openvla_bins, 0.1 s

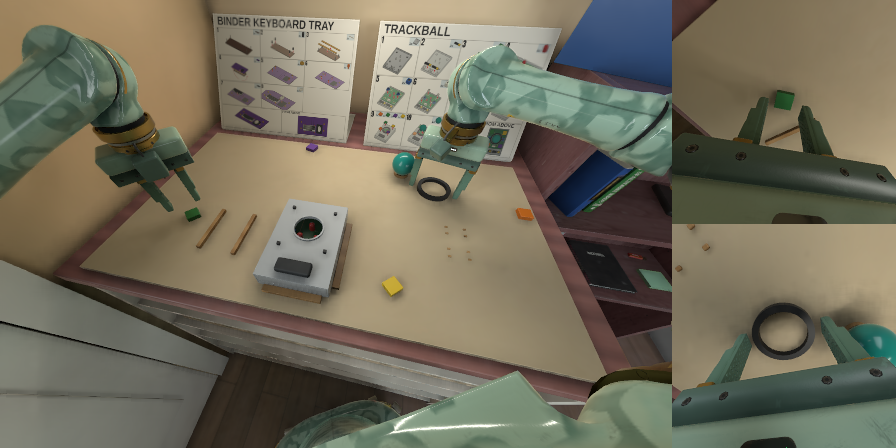R 222 -86 506, 0 63 78, -89 -35 29, 86. L -299 -48 431, 1 63 78, 82 -45 35, 38. Base. Head -16 51. Camera 363, 0 -63 -78

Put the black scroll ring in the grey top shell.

128 128 128 128 128 128 108 128 128 128 128 128 128 89 128 128 128 128 128
